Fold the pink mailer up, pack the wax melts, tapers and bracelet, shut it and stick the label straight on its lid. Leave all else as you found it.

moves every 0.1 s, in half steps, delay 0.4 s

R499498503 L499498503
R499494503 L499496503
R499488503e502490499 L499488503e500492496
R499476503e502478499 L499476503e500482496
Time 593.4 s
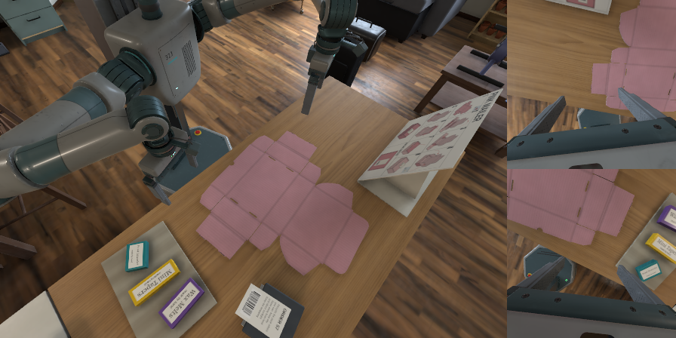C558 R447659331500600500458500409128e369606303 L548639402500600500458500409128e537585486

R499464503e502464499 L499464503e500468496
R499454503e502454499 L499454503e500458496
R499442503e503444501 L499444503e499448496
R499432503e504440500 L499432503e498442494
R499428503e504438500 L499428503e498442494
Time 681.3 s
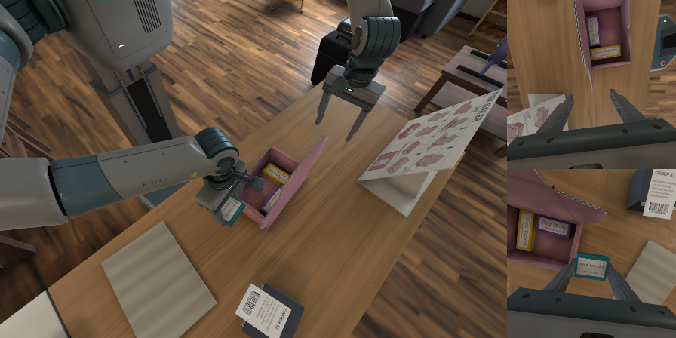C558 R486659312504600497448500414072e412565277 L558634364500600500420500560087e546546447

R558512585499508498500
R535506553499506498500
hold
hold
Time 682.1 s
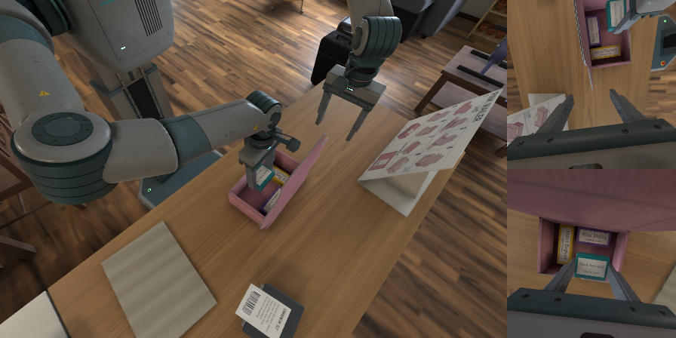C558 R507663340504600496440499420072e439569293 L559634364500600500420500560087e545547447

R498538501
R498576501e511550513
R498602501e513566516
R498598501e508562514
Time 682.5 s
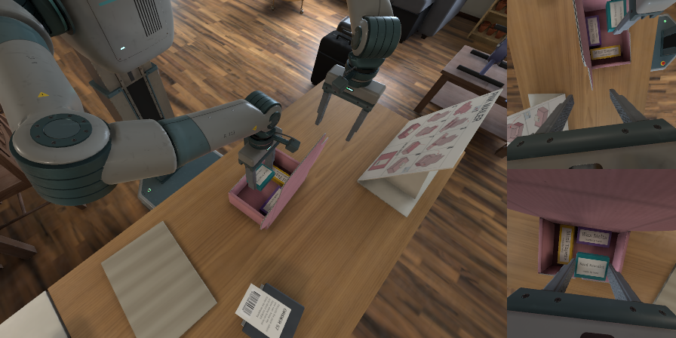C558 R507663340504600497440500420072e439569293 L558634364500600500420500560087e545547447

R500580500e508554514
R499564498e504542511
R501548497
R503534497
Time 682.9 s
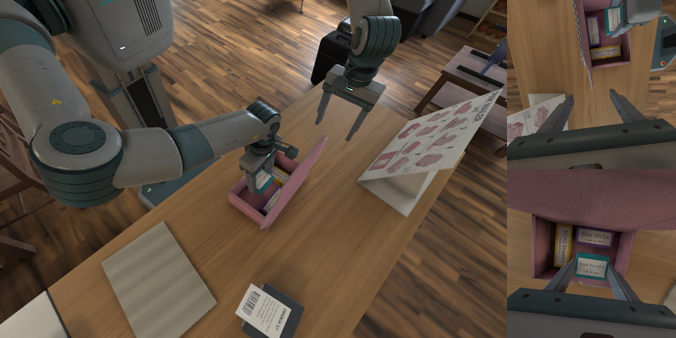C558 R507672340504600497440500420072e440575294 L558634364500600500420500560087e546546447

R501520497
hold
hold
hold
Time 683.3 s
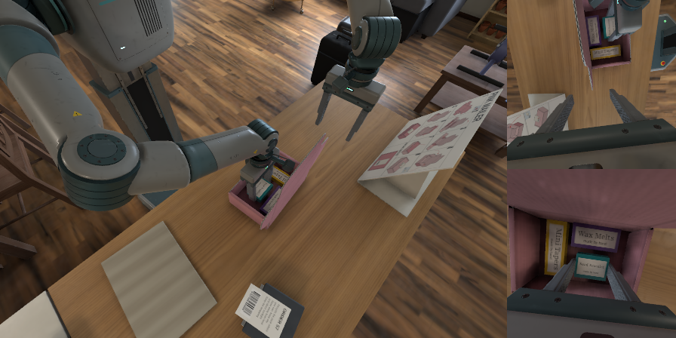C558 R507685339504600497440500420072e441582296 L558634364500600500420500560087e546546447

R498498501
hold
hold
R497500499
hold
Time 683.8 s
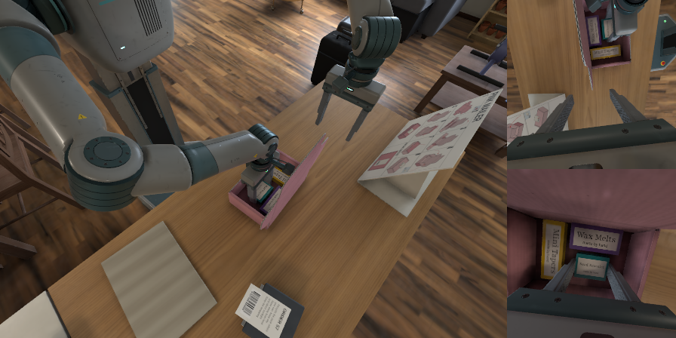C558 R508687339504600497440500420072e441584297 L558634364500600500420500560087e546546447

hold
R497498499500500500510 L497498503
L498498505500502500500
hold
R498488501
R498448501
R498404501
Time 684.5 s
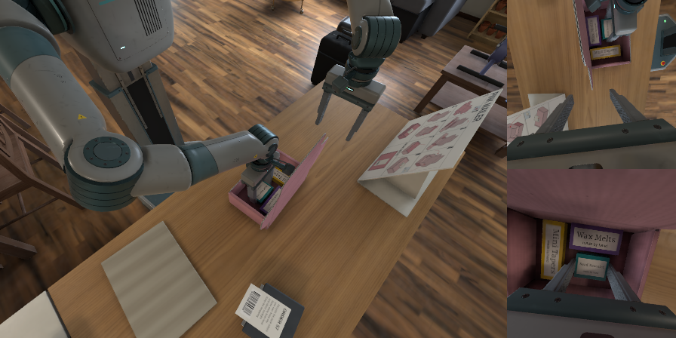C558 R508687339504600497440500420072e441584297 L558634364500600500420500560087e546546447

R498368501500496500500e494422483
R494360500500490500500e492414484
R484376493501472502500e484420480 L496498501
R469400486502452506500 L496498501
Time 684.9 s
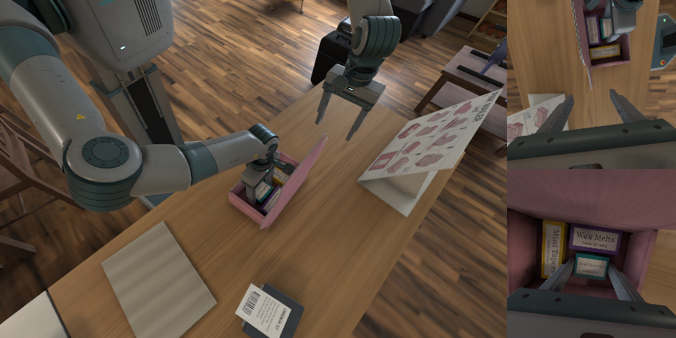C558 R507686339504600497440500420082e441583296 L558634365500600500421500561087e546546447

R451426474501436508500
R441436463501428508500
R438444455502426506500
R439444448502426506500
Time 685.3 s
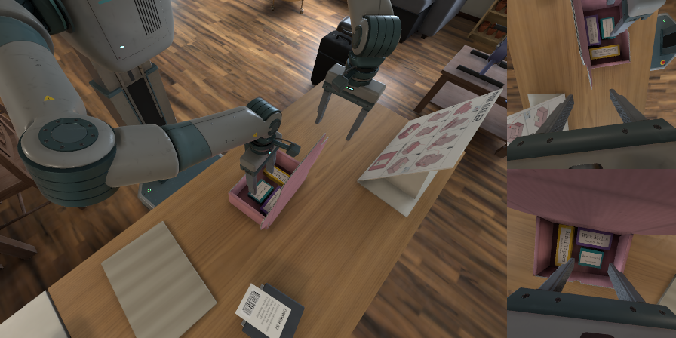C558 R507664338505600497444500417082e439569293 L558634365500600500420500561087e546546447

R445442442501428504500e437466464
R453436434499428503500
R459434428499428503500
R464436424501426502500
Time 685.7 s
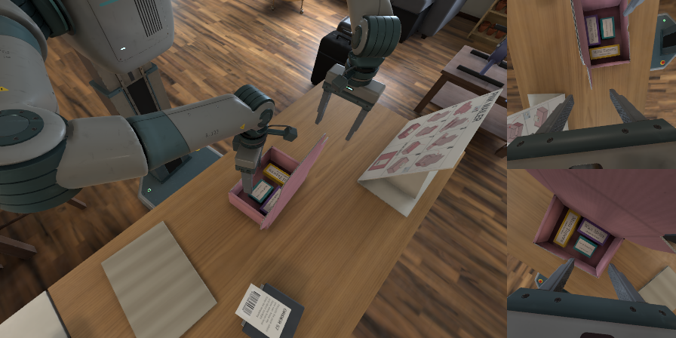C558 R499653333502600499480499402082e430562287 L558634365500600500420500561087e546547447

R475444424501426502500
R487452428500428500500
R513468433498434501500e488492496
R541482433498440501500e516500507
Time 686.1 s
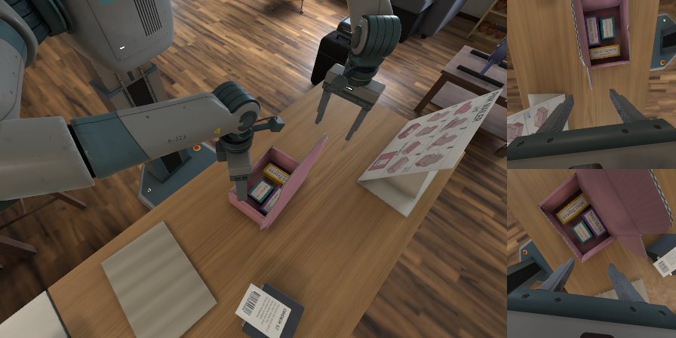C558 R491643323501600500521500402082e419556281 L558634365500600500420500561087e546546447

R580492420498448501500e554510522
R607496410498456501500e575518533
R590498429499470498500e567518530
R551500461499484498500e542508520
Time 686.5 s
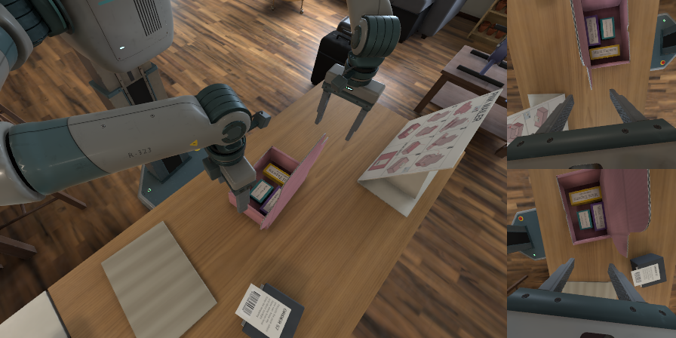C558 R488635310500600501559500419082e410553277 L558634365500600500420500561087e546546447

Re518506508
hold
hold
hold
